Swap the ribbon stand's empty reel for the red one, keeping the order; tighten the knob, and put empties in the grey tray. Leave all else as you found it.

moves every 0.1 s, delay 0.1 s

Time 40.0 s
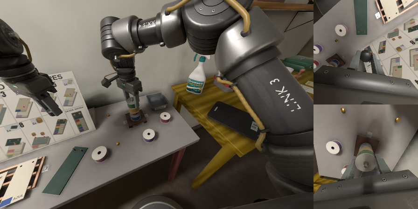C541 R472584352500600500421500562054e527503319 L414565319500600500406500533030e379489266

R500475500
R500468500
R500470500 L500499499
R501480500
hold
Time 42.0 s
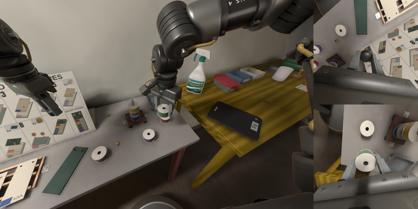C541 R510582334500600501421499562054e568493321 L414565319500600500406500533030e379489266

R520550490
R512549494e502527519
R507546496e497527518
R503534498e495521513
R501522499500500500513
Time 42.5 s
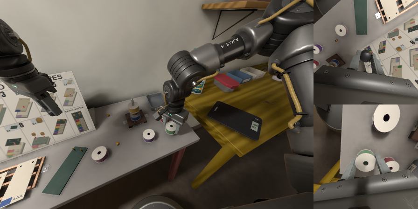C541 R518606330500600500421500562054e573506331 L414565319500600500406500533030e379489266

R500510500
hold
hold
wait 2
R500487500
R499473500
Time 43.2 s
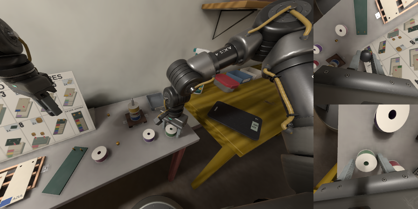C541 R518610331500600500421500562067e572510333 L414565319500600500406500533030e379489266

R497457502
R493449503
R485446507e495467477
R476449511
R465457517
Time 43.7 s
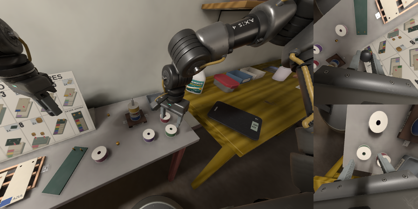C541 R515589332500600500421500562067e574497325 L414565319500600500406500533030e379489266

R458466520
R452477523
R449486525
R447493526
R448499526
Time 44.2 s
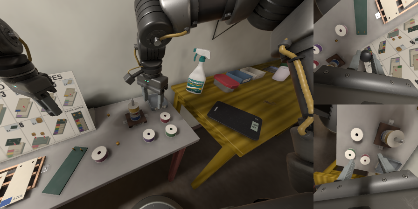C541 R494573342500600499421501562067e552491319 L414565319500600500406500533030e379489266

R453507523
R461517519
R476531512
R490542506
R499541502
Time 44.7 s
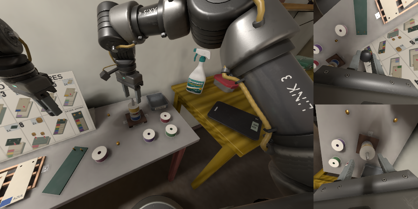C541 R473579352501600499421501562067e527500317 L414565319500600500406500533030e379489266

R501533501
R500519500
hold
hold
R501499499500500500481
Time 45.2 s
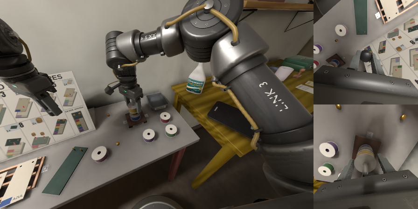C541 R472592353500600500421500562067e527508323 L414565319500600500406500533030e379489266

hold
hold
hold
hold
hold
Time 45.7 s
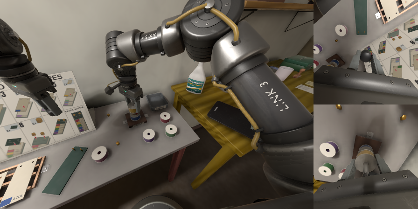C541 R472592352500600500421500562054e527507323 L414565319500600500406500533030e379489266

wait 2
R500492500
R500483500
R500472500
R500466500
R500468500
R500477500
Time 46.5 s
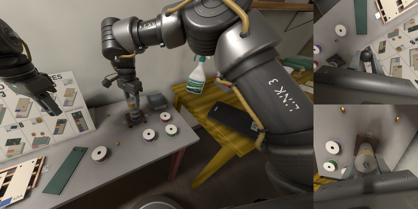C541 R472582353500600500421500562054e527502319 L414565319500600500406500533030e379489266

R500487500
hold
hold
hold
R501491499
R501483496
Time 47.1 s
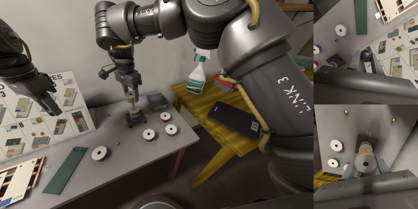C541 R472576353500600500421500562054e526499316 L414565319500600500406500533030e379489266

R501483484
R501491470
R502500457
R502508451
R502517450
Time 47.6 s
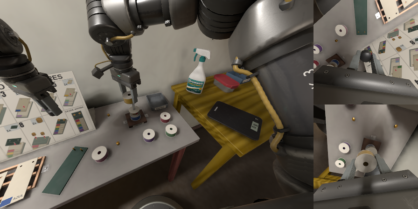C541 R472571342500600500421500562054e531494313 L414565319500600500406500533030e379489266

R501526452
R501536460
R501543468
R501548477
R500550483
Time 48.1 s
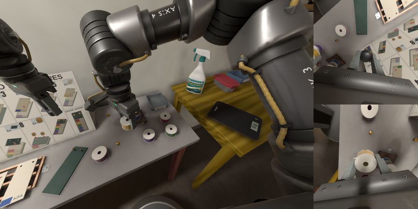C541 R473586320500600500421500562054e534498319 L414565319500600500406500533030e379489266

R501549490
R500544495
R500533498
R500521499500500501513
R501509499
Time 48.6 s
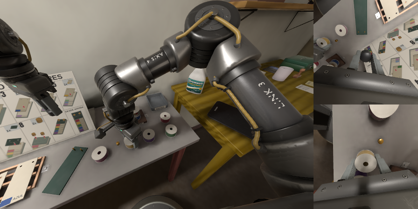C541 R473609315500600500421501562054e529513326 L414565319500600500406500533030e379489266

hold
hold
hold
hold
R500487501
R500473502
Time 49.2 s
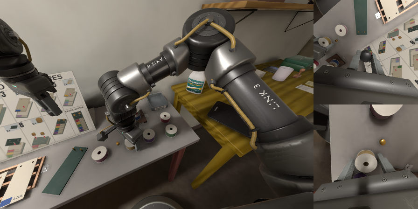C541 R473611315499600500421500562067e529514327 L414565319500600500406500533030e379489266

R499460508
R500455516
R499461532
R499473546500500499500
R499487557
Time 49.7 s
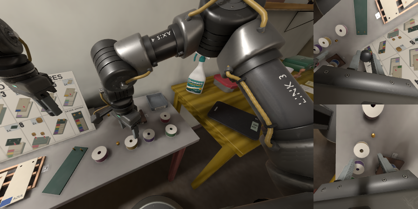C541 R473593322499600500421500562067e533504323 L414565319500600500406500533030e379489266

R498495559
R498502555
R498507547
R499514530
R500519514
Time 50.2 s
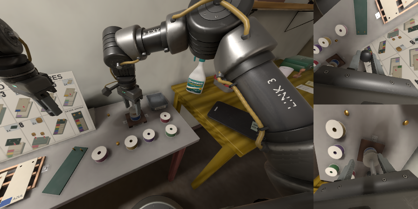C541 R472590349500600499421501562067e529506323 L414565319500600500406500533030e379489266

R500515504
hold
hold
R500500499500500500481
hold
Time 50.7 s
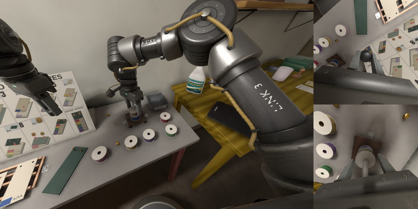C541 R472596353500600500421500562067e527510324 L414565319500600500406500533030e379489266

hold
hold
hold
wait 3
R500491500
R500481500
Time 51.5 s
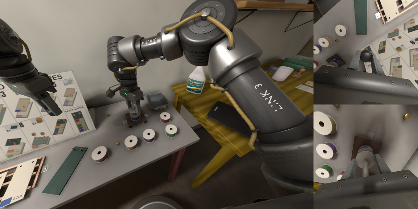C541 R472596353500600500421500562054e527510324 L414565319500600500406500533030e379489266

R500468500
R500460499
R500455499
R500455500
R501464500
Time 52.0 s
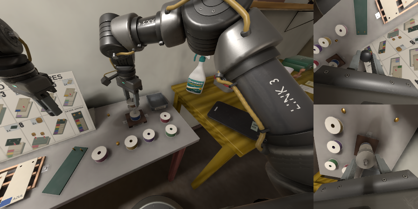C541 R472580352500600500421500562054e526502318 L414565319500600500406500533030e379489266

R500474500
R500487500500500500500
R500495500
hold
hold
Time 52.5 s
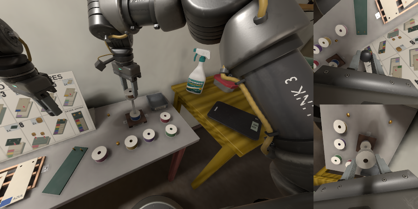C541 R472568353500600500421500562054e524496312 L414565319500600500406500533030e379489266

hold
R507500508500504500500
R514500517500508500500
R523500528500510500500
R529501535500510500500
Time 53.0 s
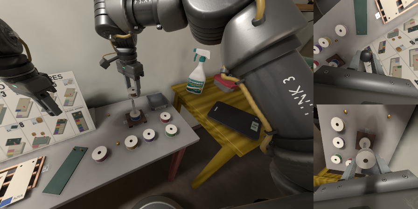C541 R475568357500600500426500567054e525497313 L414565319500600500406500533030e379489266

R532503539501510500500
R532506539501511500500
R532512538500511500500
R530519537500510500500
R526528532501510500500
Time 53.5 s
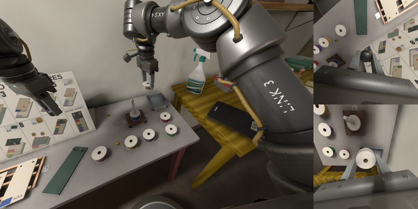C541 R491572376500600499440500580054e529502320 L414565319500600500406500533030e379489266

R522536527501510500500
R517542520500510500500
R511544513500510500500
R506538507501510500500
R502529503501509500500
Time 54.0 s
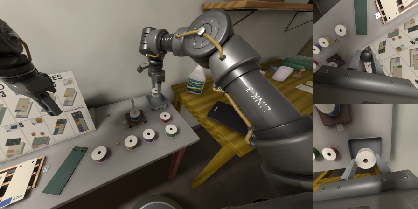C541 R500591387500600500455500589054e533515330 L414565319500600500406500533030e379489266

R500515500
R500505499
R500499500500500500500
R500499500
hold
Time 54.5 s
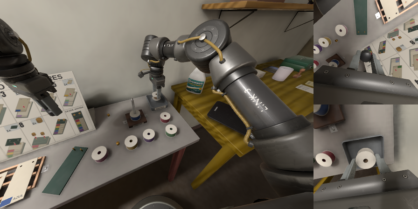C541 R500597388500600500460500592054e536519333 L414565319500600500406500533030e379489266

R500506499
R500516500
R500522500
R500522500
R500514500500500500513
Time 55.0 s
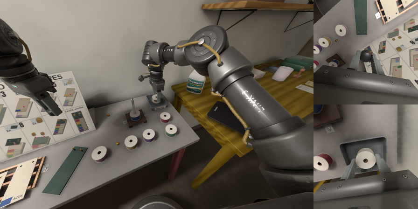C541 R500603388500600500460500592054e536522334 L414565319500600500406500533030e379489266

R500507499
R500501500
hold
hold
hold
hold
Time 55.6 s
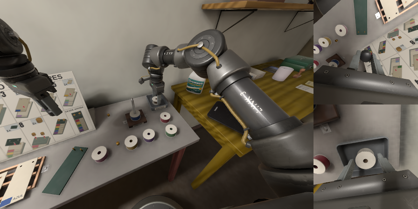C541 R500606388500600500460500592067e537524335 L414565319500600500406500533030e379489266

hold
R501491498500499500500
R502483495500497500500
R506482482500494500500
R511488467500491500500e537477500
R515494455500489500500
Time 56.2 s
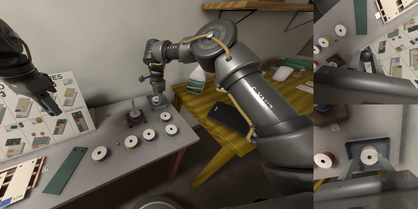C541 R502601383500600500455500589067e540519334 L414565319500600500406500533030e379489266

R518497449500489500500
R518500446500489500500
R517501447499489500500
R513505457499489500500
R509508470499490500500
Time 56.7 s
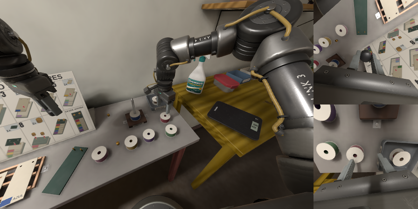C541 R510600358500600501439499579067e563510333 L414565319500600500406500533030e379489266

R505507484499493500500
hold
hold
hold
R501505500
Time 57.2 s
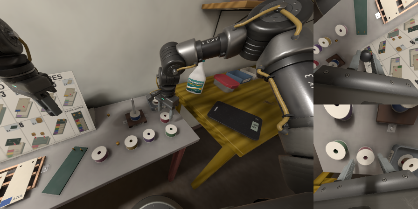C541 R512602352500600500432500574067e567509333 L414565319500600500406500533030e379489266

R501510500
R501513500
R500511500
R500507499
hold
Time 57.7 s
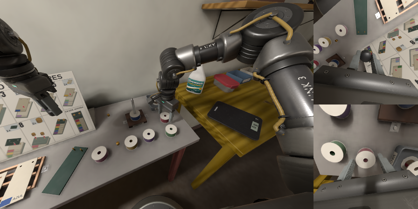C541 R512607352500600500433500574067e567512334 L414565319500600500406500533030e379489266

R500500500
R500499500500500500481
hold
hold
R500500500
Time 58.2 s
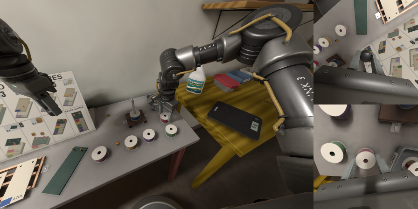C541 R512607352500600500433500574054e567513335 L414565319500600500406500533030e379489266

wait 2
R500490500
R499479500
R496464500
R493454500
R487448500
